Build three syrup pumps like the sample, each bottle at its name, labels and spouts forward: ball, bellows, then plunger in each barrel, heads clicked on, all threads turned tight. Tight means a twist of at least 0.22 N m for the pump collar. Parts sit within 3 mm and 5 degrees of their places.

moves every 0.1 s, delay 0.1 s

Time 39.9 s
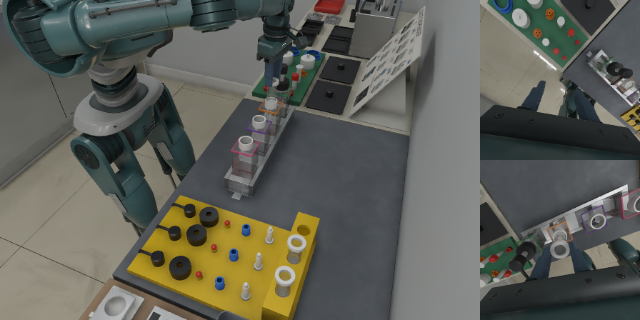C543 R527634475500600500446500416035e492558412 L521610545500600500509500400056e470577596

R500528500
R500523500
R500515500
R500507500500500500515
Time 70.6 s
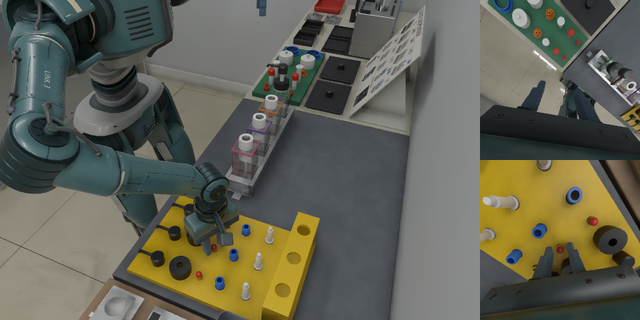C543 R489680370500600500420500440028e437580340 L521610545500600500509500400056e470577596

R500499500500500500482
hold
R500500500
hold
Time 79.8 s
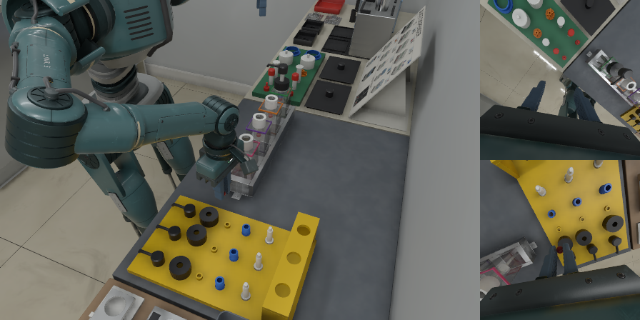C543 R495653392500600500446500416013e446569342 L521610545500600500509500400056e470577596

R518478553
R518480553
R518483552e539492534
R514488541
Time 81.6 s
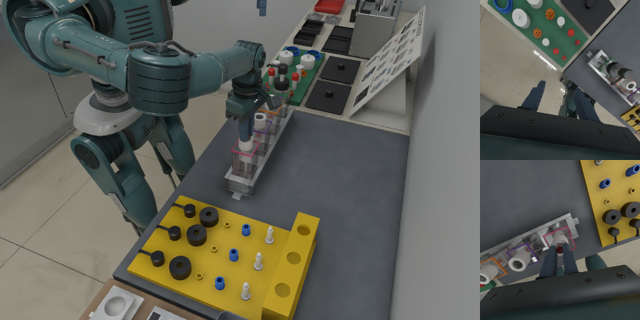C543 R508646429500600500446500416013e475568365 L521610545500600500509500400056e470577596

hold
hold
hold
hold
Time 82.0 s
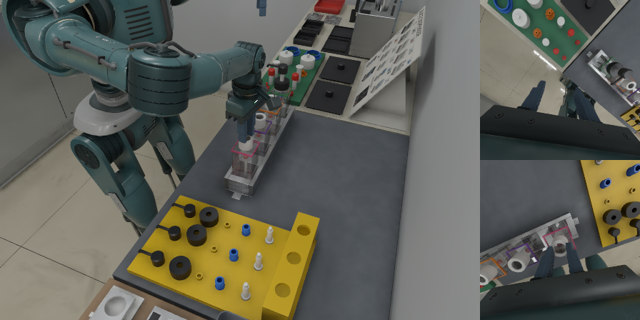C543 R508646429500600500446500416024e475568365 L521610545500600500509500400056e470577596

R500488496
R500479488500500500510
R500490470
R500508454
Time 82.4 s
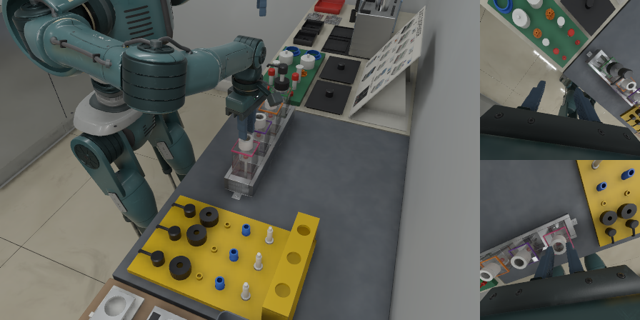C543 R508641427500600500446500416028e473565362 L521610545500600500509500400056e470577596

R500523449
R500533453
R500539457e481514485
R500540458
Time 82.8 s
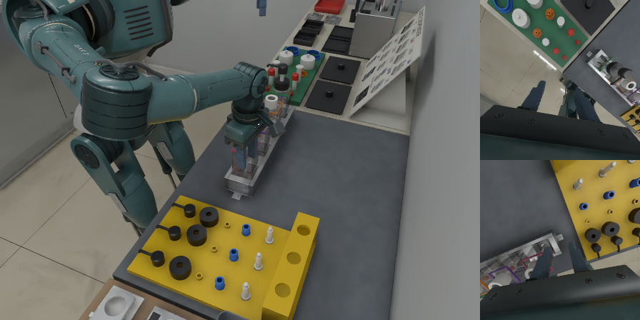C543 R508650406500600500446500416034e462570352 L521610545500600500509500400056e470577596

R500539460
R499536463
R499529471
R500520479
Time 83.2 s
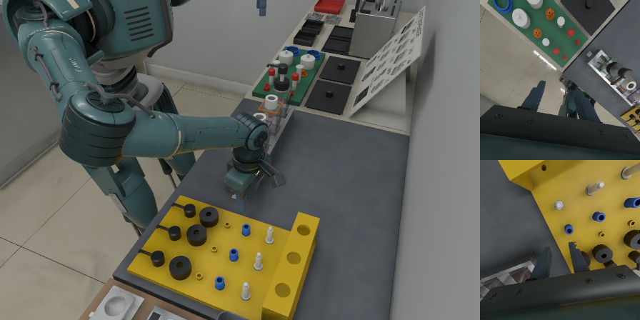C543 R508667388500600500446500416034e455577347 L521610545500600500509500400056e471577596

R500509490
hold
R500500500
hold
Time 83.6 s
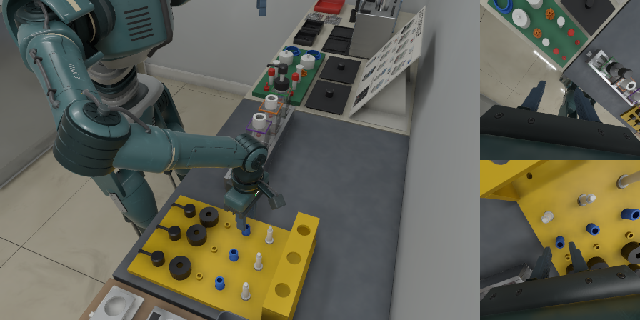C543 R508672383500600500446500416034e453579347 L521610545500600500509500400056e471577596

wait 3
R500507500
R500514500
R500516500
R500513500
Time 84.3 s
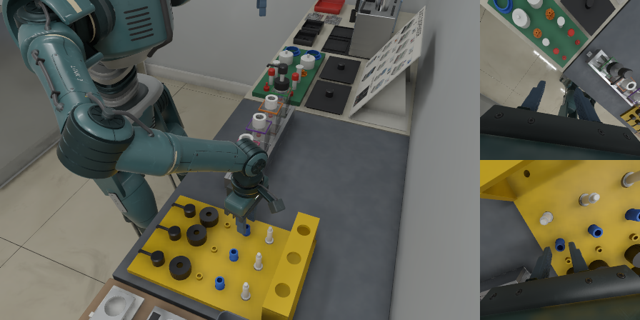C543 R508676383500600500446500416034e454581347 L521610545500600500509500400056e471577596

R500507500
hold
hold
R500500500500500500482
hold
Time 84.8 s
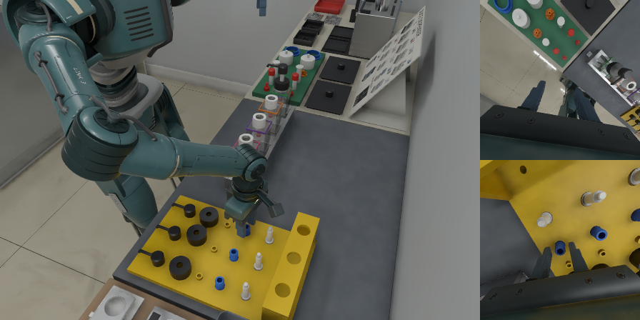C543 R508679383500600500446500416034e455583348 L521610545500600500509500400056e471577596

hold
hold
hold
hold
R500493500500500500495
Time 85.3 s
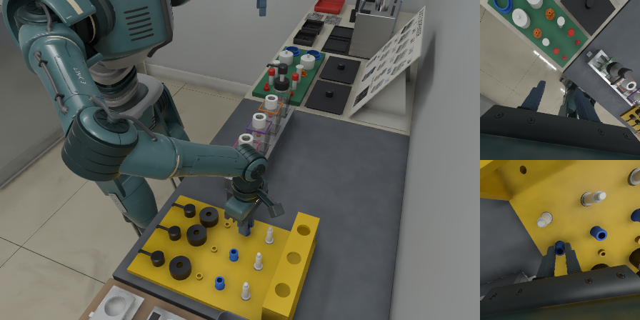C543 R508679383500600500446500416019e455583348 L521610545500600500509500400056e471577596

R500485501
R501478503
R502472508
R505467521
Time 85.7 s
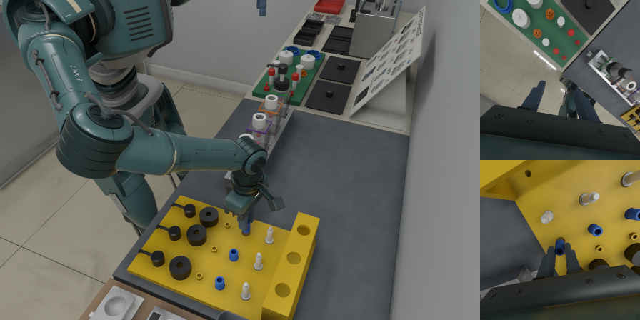C543 R508673383500600500446500416019e454580347 L521610545500600500509500400056e471577596

R507463533e514481507
R508463539e519481511
R509463542e522484514
R509464542e523485518
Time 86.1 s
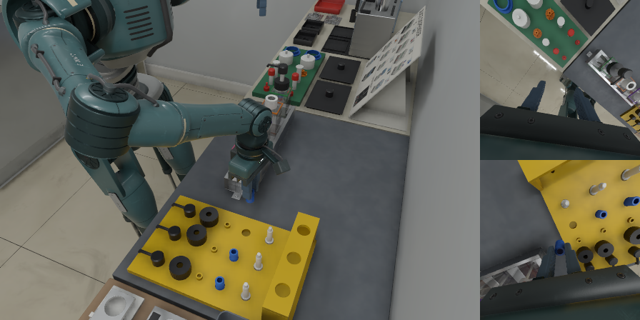C543 R511657396500600500446500416019e459572350 L521610545500600500509500400056e471577596

R509463542e523482520 Le501500499
R509466543
R510471545
R510482549
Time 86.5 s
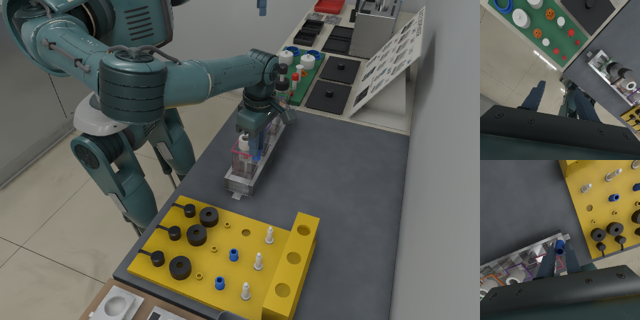C543 R515641415500600500446500416019e469565358 L521610545500600500509500400056e471577596

R512491553
R512497556
R512499555
R512500554
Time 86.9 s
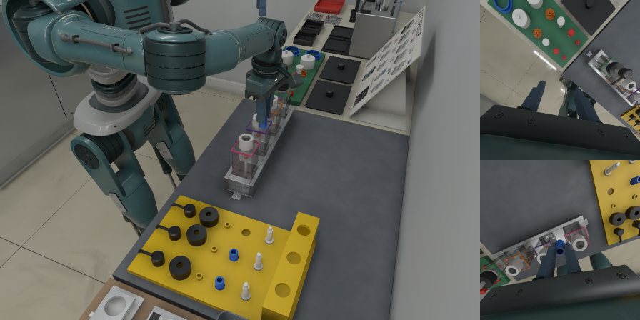C543 R519636438499600500446499416019e482564375 L521610545500600500509500400056e471577596

R511500554
R511500553
R511500550
R508500539
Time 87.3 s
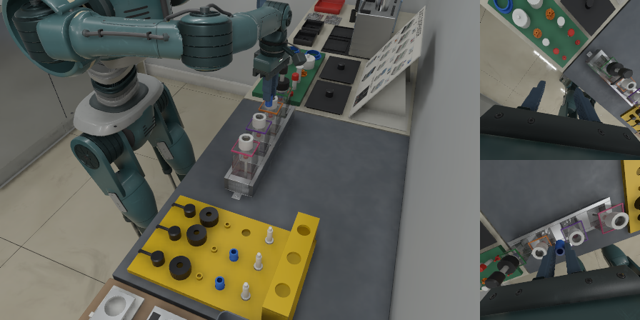C543 R524636463499600500446499416019e491566397 L521610545500600500509500400056e471577596

R506500526
R504500512
hold
hold
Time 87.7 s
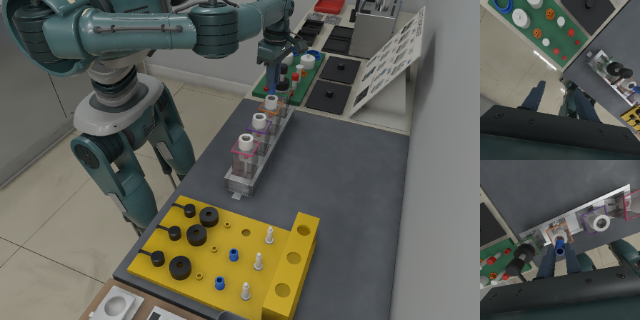C543 R527636475500600500446500416019e493568409 L521610545500600500509500400056e471577596

hold
R500500500
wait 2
R500506500
R500511500
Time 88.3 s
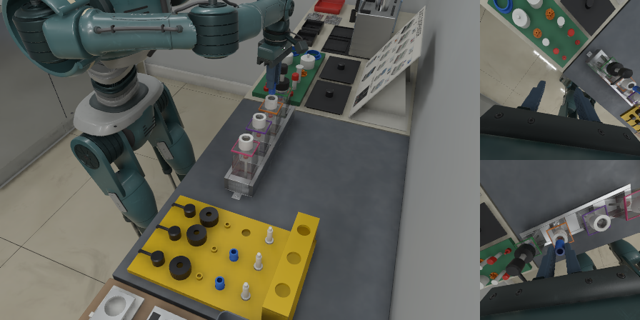C543 R527636475500600500446500416019e493568409 L521610545500600500509500400056e470577596

R500512500
R500511500
R500513500
R500515500
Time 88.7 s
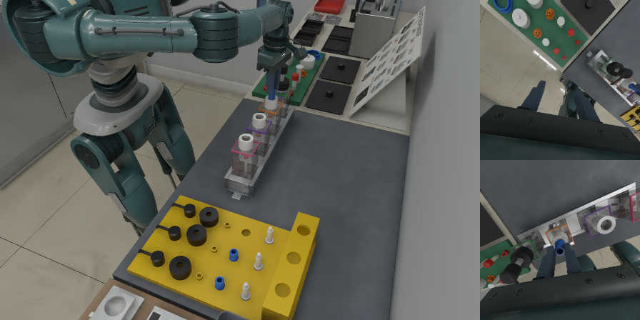C543 R527641475500600500446500416019e493571409 L521610545500600500509500400056e470577596

R500511500
R500506500500500500511
hold
hold
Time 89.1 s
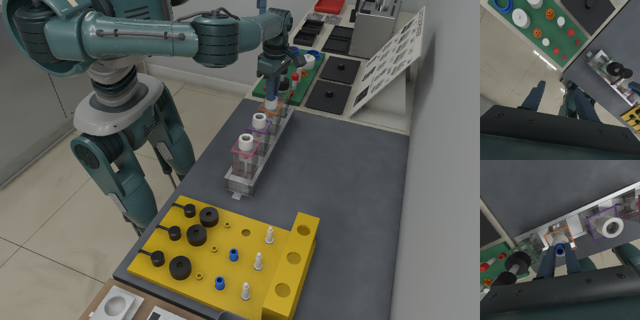C543 R527646475500600500446500416023e493573410 L521610545500600500509500400056e470577596

hold
hold
hold
R499488496
R497477489500500500504e499482488
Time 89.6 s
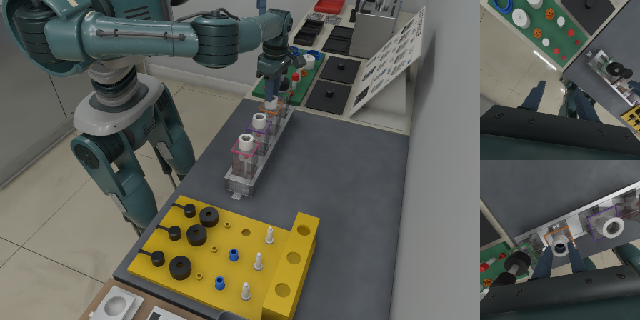C543 R527645475500600500446500416030e493573410 L521610545500600500509500400056e470577596

R493483472
R489495454
R488501445
R487503444
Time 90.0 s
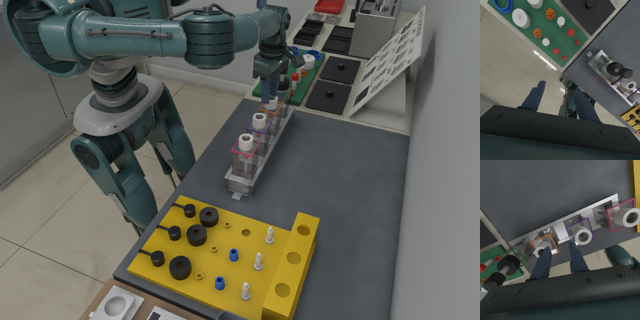C543 R523639460500600500446500416034e491567397 L521610545500600500509500400056e471578596

R486504445
R486504444
R486504444
R487505444
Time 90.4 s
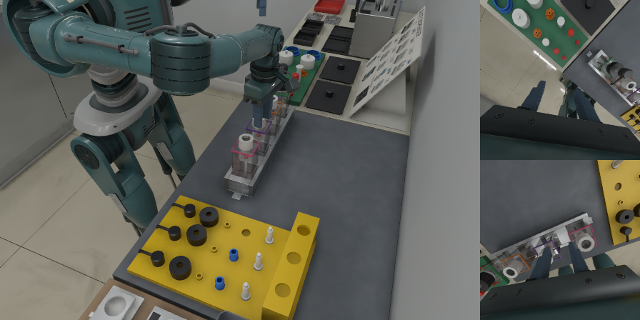C543 R518641435500600500446500416034e482566375 L521610545500600500509500400056e471578596

R487509446e470499463
R487514447e469500467
R487521448
R487525451
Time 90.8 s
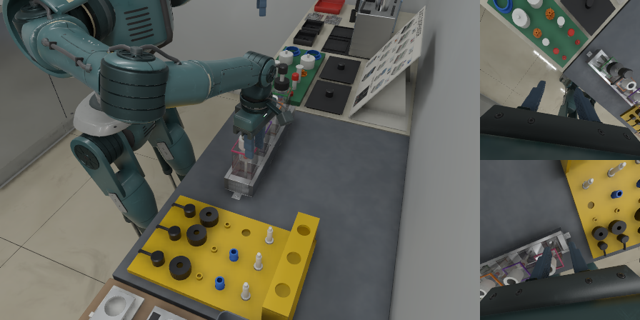C543 R512646411500600500446500416034e468566357 L521611545500600500509500400056e471578596

R488528452
R489529451
R488529451
R488528452
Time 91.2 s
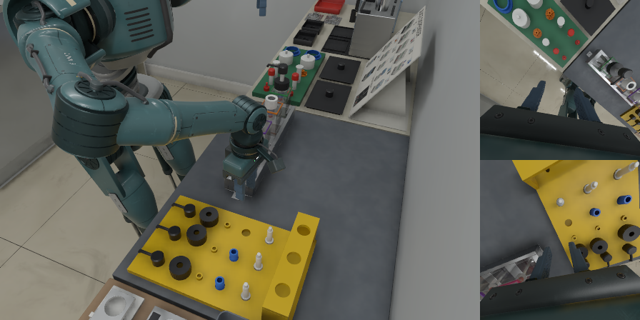C543 R507657392500600500446500416034e455571347 L521610545500600500509500400056e471578596

R488527453e477507489
R489525456
R492519466
R494514476
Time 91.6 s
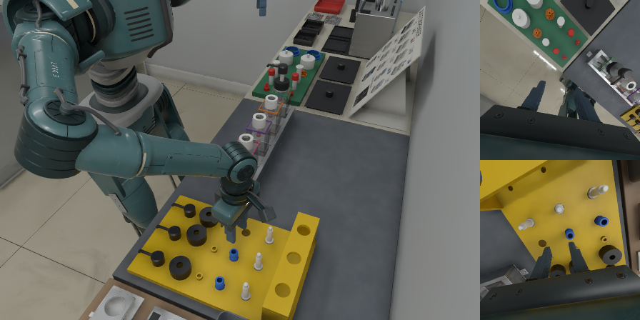C543 R502670370500600500446500416034e444575342 L521610545500600500509500400056e471578596

R498507488
R499502497
hold
hold
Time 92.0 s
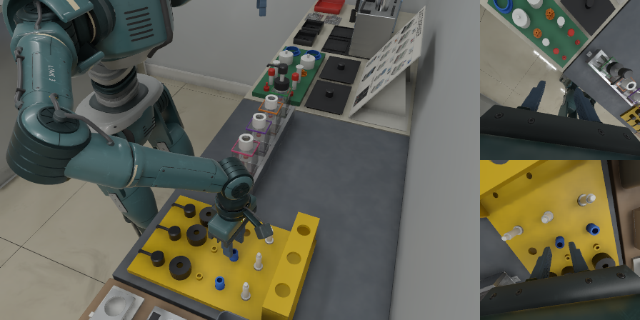C543 R501672365500600500446500416034e442577341 L521610545500600500509500400056e471578596

hold
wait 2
R500507500
R500514500
R500516500
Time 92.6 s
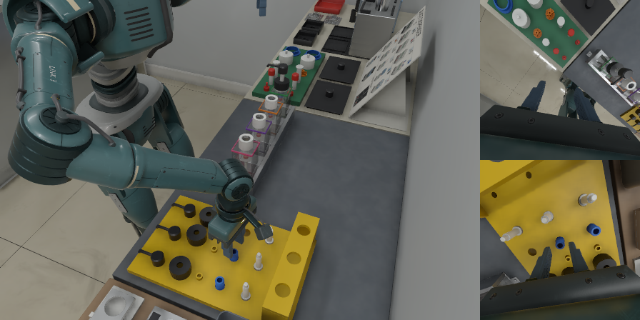C543 R501674365500600500446500416034e442577341 L521610545500600500509500400056e471578596

R500513500
R500508500
hold
hold
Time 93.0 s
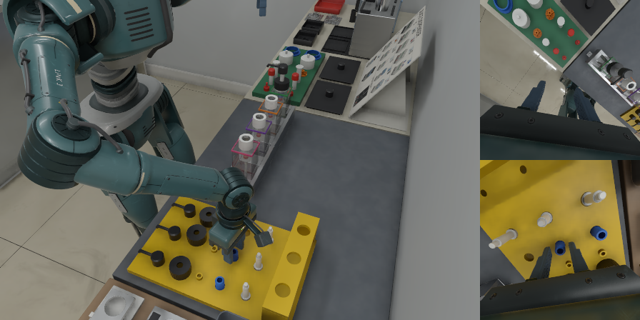C543 R501679365500600500446500416034e444580342 L521610545500600500509500400056e471578596

R500500500500500500482
hold
hold
hold
hold
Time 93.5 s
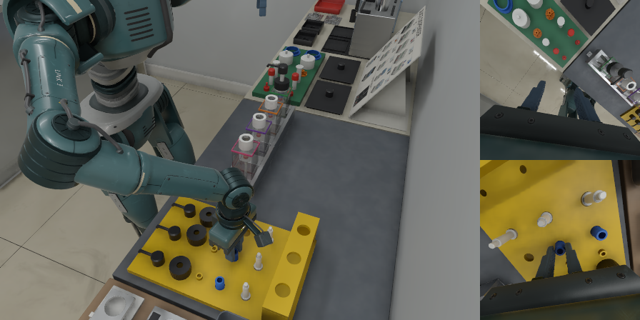C543 R501679365500600500446500416020e444580342 L521610545500600500509500400056e471578596

hold
R500493500500500500495
R500485500
R501477504
R503471512
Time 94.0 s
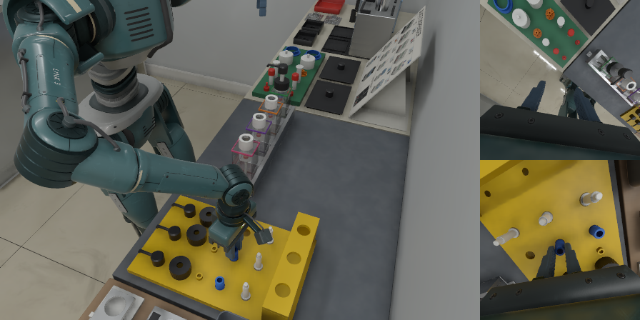C543 R501676365500600500446500416019e443579342 L521610545500600500509500400056e471578596

R505468527
R508468540e517484506
R510468547
R509469548
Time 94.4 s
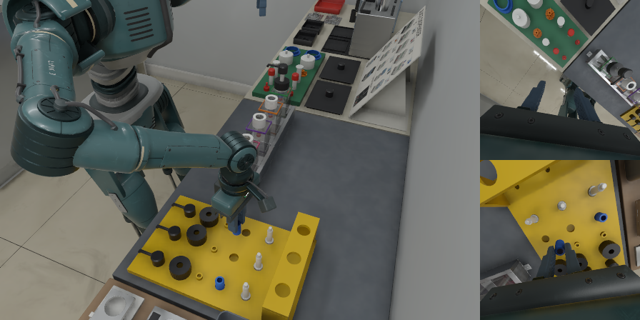C543 R503662376500600500446500416019e445573342 L521610545500600500509500400056e471578596

R509470548
R509469548
R509469548
R510469549
